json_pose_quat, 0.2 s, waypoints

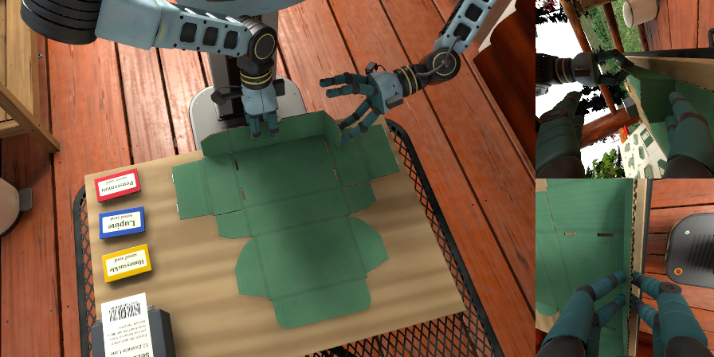R 341 -36 789, 31 0 -95, -95 -2 -31, 0, tips 19 -3 130, 19 9 131, -19 8 130, -19 -4 130. L 360 115 844, 10 -97 -23, 32 25 -91, 112, tips 19 66 131, 19 -66 131, -19 -66 131, -19 67 131. Base. Camera 773 -133 1560, -39 10 -92, 24 97 0
{"right": {"position": [0.341, -0.036, 0.789], "rotation": [0.108, -0.704, 0.693, -0.111], "gripper": 0.000, "thumb": [0.019, -0.003, 0.130], "index": [0.019, 0.009, 0.131], "middle": [-0.019, 0.008, 0.130], "ring": [-0.019, -0.004, 0.130]}, "left": {"position": [0.360, 0.115, 0.844], "rotation": [0.142, 0.097, 0.779, -0.604], "gripper": 0.112, "thumb": [0.019, 0.066, 0.131], "index": [0.019, -0.066, 0.131], "middle": [-0.019, -0.066, 0.131], "ring": [-0.019, 0.067, 0.131]}, "base": [0.000, 0.000, 0.000]}

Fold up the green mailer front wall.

{"right": {"position": [0.341, -0.036, 0.790], "rotation": [0.109, -0.704, 0.693, -0.110], "thumb": [0.019, 0.021, 0.113], "index": [0.019, -0.029, 0.101], "middle": [-0.019, -0.029, 0.101], "ring": [-0.019, 0.031, 0.101]}, "left": {"position": [0.379, 0.090, 0.846], "rotation": [0.145, 0.095, 0.780, -0.601], "ring": [-0.019, 0.065, 0.131]}, "base": [0.000, 0.001, 0.001]}
